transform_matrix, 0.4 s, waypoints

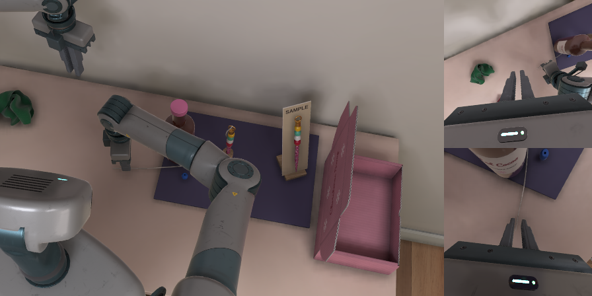R 451 227 40, 0 0 -100, -80 -60 0, 18. L 492 390 304, 1 0 -100, 18 -98 0, 13. Base. Camera -25 -303 1411, 43 22 -88, 55 -83 7
right matrix: 0.595 -0.804 -0.001 0.451 -0.804 -0.595 -0.001 0.227 0.000 0.001 -1.000 0.040; gripper: 0.018
left matrix: 0.984 0.180 0.007 0.492 0.180 -0.984 0.000 0.390 0.007 0.001 -1.000 0.304; gripper: 0.013
base: 0.000 0.000 0.000

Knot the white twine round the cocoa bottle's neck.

right matrix: 0.592 -0.806 0.000 0.448 -0.806 -0.592 0.000 0.233 0.000 0.000 -1.000 0.011
